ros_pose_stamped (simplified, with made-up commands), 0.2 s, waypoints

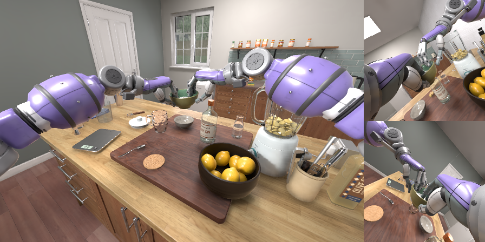R 662 -26 331, 34 37 -86, 46 73 50, 19, tips 16 31 123, 21 64 124, 4 66 124, -12 66 122. L 667 47 311, 35 -49 -80, -46 65 -60, 0, tips 16 -37 124, 22 -51 126, 4 -50 125, -12 -57 121. Head 2 26. Camera 161 3 478, 90 3 -44, 4 -100 0
right_pose: {position: {x: 0.6622, y: -0.0258, z: 0.3307}, orientation: {x: 0.278, y: 0.924, z: 0.235, w: 0.114}}
right_gripper: {position: 0.0193}
right_thumb: {thumb_x: 0.0155, thumb_y: 0.0309, thumb_z: 0.1232}
right_index: {index_x: 0.0210, index_y: 0.0642, index_z: 0.1245}
right_middle: {middle_x: 0.0041, middle_y: 0.0663, middle_z: 0.1245}
right_ring: {ring_x: -0.0124, ring_y: 0.0663, ring_z: 0.1217}
left_pose: {position: {x: 0.6665, y: 0.0471, z: 0.3115}, orientation: {x: -0.287, y: 0.904, z: -0.303, w: 0.096}}
left_gripper: {position: 0.0000}
left_thumb: {thumb_x: 0.0159, thumb_y: -0.0369, thumb_z: 0.1242}
left_index: {index_x: 0.0215, index_y: -0.0515, index_z: 0.1258}
left_middle: {middle_x: 0.0044, middle_y: -0.0503, middle_z: 0.1251}
left_ring: {ring_x: -0.0120, ring_y: -0.0568, ring_z: 0.1206}
head: {pan: 0.035, tilt: 0.455}

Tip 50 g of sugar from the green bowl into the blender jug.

right_pose: {position: {x: 0.6640, y: -0.0225, z: 0.3184}, orientation: {x: 0.279, y: 0.924, z: 0.236, w: 0.114}}
right_gripper: {position: 0.0190}
right_thumb: {thumb_x: 0.0155, thumb_y: 0.0338, thumb_z: 0.1228}
right_index: {index_x: 0.0210, index_y: 0.0623, index_z: 0.1251}
right_middle: {middle_x: 0.0041, middle_y: 0.0656, middle_z: 0.1251}
right_ring: {ring_x: -0.0124, ring_y: 0.0661, ring_z: 0.1217}
left_pose: {position: {x: 0.6661, y: 0.0473, z: 0.3124}, orientation: {x: -0.287, y: 0.903, z: -0.304, w: 0.096}}
left_thumb: {thumb_x: 0.0202, thumb_y: -0.0726, thumb_z: 0.1055}
left_index: {index_x: 0.0185, index_y: -0.0290, index_z: 0.1147}
left_middle: {middle_x: 0.0044, middle_y: -0.0412, middle_z: 0.1195}
left_ring: {ring_x: -0.0121, ring_y: -0.0545, ring_z: 0.1197}
head: {pan: 0.033, tilt: 0.455}
